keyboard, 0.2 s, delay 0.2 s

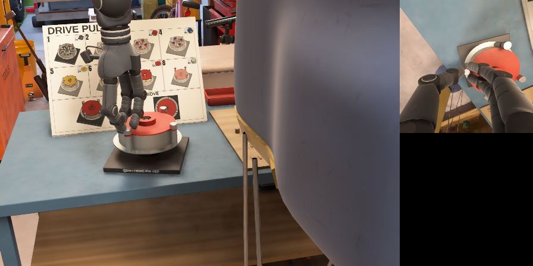R -174 412 967, 0 100 0, 38 0 92, 5, tips 0 -15 176, 15 12 178, -15 13 178. Camera 534, -1 42 91, 100 2 0

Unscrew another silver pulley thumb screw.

> d2 w1 e22 x1
